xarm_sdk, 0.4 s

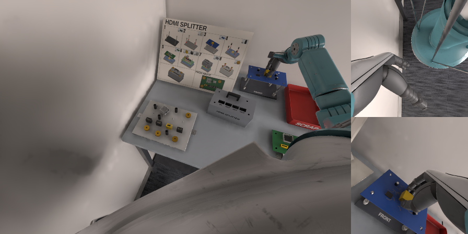R 416 -685 963, 2 1 -100, 70 -72 1, 21, tips 15 28 124, 21 63 126, 4 64 125. L -22 256 596, -71 0 -70, -70 3 71, 96, tips 15 12 123, 21 -106 124, 4 -106 125. Base. Head -26 57. Camera 106 -30 1430, 49 -23 -84, -43 -90 0
right.set_servo_cartesian([415.5, -685.4, 962.6, 179.6, -1.6, 44.2])
right.set_gripper_position(182)
right.move_thumb(14.8, 27.8, 124.4)
right.move_index(20.7, 62.9, 126.0)
right.move_middle(3.7, 63.8, 125.0)
left.set_servo_cartesian([-22.2, 256.5, 595.6, 134.7, -1.3, -91.0])
left.set_gripper_position(850)
left.move_thumb(15.1, 12.0, 123.1)
left.move_index(21.2, -105.7, 124.2)
left.move_middle(4.1, -106.2, 125.3)
base.move(0.0, 0.0, 0.0)
head.move(-25.5, 57.4)

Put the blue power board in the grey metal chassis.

right.set_servo_cartesian([415.5, -685.4, 957.8, 179.6, -1.5, 44.3])
right.set_gripper_position(50)
right.move_thumb(17.1, 50.3, 117.5)
right.move_index(20.1, 47.2, 120.8)
right.move_middle(4.0, 57.1, 122.3)
left.set_servo_cartesian([-22.2, 256.6, 595.6, 134.7, -1.3, -91.0])
base.move(-0.1, 0.1, 0.0)
head.move(-25.4, 57.4)
